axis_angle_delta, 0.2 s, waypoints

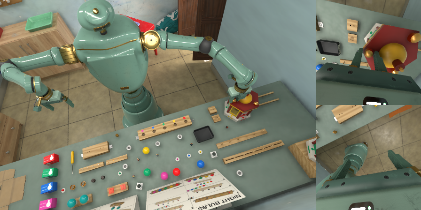R 337 -320 309, -1 0 -100, 0 -100 0, 110. L 389 674 179, 0 1 -100, -12 99 1, 33. Base. Camera 858 261 1042, -51 -4 -86, 11 99 -11

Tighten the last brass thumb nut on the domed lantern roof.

right position: 0.0 0.0 0.0; rotation: -0.49 -0.85 -0.19 0.6
left position: 0.0 0.1 0.0; rotation: 0.00 0.00 1.00 21.5
base: 0.0 0.0 0.0
